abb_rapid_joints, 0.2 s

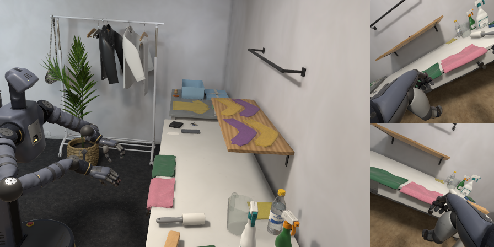R joints 63 60 -77 124 18 -57 89, 563 -177 178, 37 27 -89, 93 -9 36, 55, tips 15 12 124, 21 82 125, 4 82 125, -12 82 122, -27 85 109. L joints 53 28 -63 123 10 -94 76, 538 51 198, 34 -13 -93, -94 -10 -33, 56, tips 15 -12 124, 21 -82 126, 4 -82 125, -12 -82 122, -27 -85 109. Torso joints 579. Base. Camera 877 -1573 1042, 3 94 -35, 100 -1 6
T_ROB_R: MoveAbsJ [62.6,59.8,-76.8,123.8,17.8,-56.7,89.2], vmax, fine, tool0;
T_ROB_R: g_MoveTo 55.1;
T_ROB_R: Set_thumb [15.1,11.7,124.4];
T_ROB_R: Set_index [20.8,81.8,125.4];
T_ROB_R: Set_middle [4.0,81.9,125.1];
T_ROB_R: Set_ring [-12.3,82.3,121.5];
T_ROB_R: Set_little [-27.3,84.8,109.1];
T_ROB_L: MoveAbsJ [53.1,27.9,-62.6,122.8,10.1,-93.8,75.7], vmax, fine, tool0;
T_ROB_L: g_MoveTo 55.5;
T_ROB_L: Set_thumb [15.0,-11.5,124.5];
T_ROB_L: Set_index [20.9,-82.0,125.6];
T_ROB_L: Set_middle [3.6,-82.2,125.4];
T_ROB_L: Set_ring [-12.2,-82.3,121.5];
T_ROB_L: Set_little [-27.2,-85.0,109.1];
Set_torso [578.9];
Set_base [0.0,0.0,0.0];

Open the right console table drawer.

T_ROB_R: MoveAbsJ [56.6,59.9,-74.7,123.5,8.4,-57.3,99.7], vmax, fine, tool0;
T_ROB_R: g_MoveTo 55.0;
T_ROB_R: Set_thumb [15.1,11.4,124.5];
T_ROB_R: Set_index [20.8,81.5,125.4];
T_ROB_R: Set_ring [-12.2,82.0,121.5];
T_ROB_R: Set_little [-27.4,84.2,109.1];
T_ROB_L: MoveAbsJ [52.6,29.7,-62.5,123.7,9.2,-92.0,75.4], vmax, fine, tool0;
T_ROB_L: g_MoveTo 55.6;
T_ROB_L: Set_thumb [15.0,-11.3,124.5];
T_ROB_L: Set_index [20.8,-81.6,125.6];
T_ROB_L: Set_middle [3.6,-82.3,125.4];
T_ROB_L: Set_ring [-12.2,-82.0,121.6];
T_ROB_L: Set_little [-27.3,-84.4,109.1];
Set_base [0.2,0.0,0.0];
